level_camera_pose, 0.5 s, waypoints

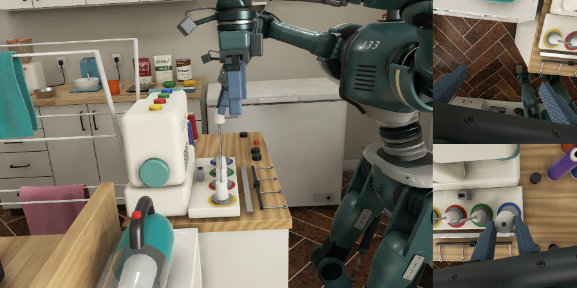R -2 278 1103, -34 94 -6, -17 0 99, 28. L 32 152 663, 0 100 0, 14 0 99, 110. Base. Camera 480, -2 33 94, 100 5 0
R500569526466594494483500599028 L508538416500600500514500599110 B500500500

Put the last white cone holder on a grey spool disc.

R499584526466594494483500599023
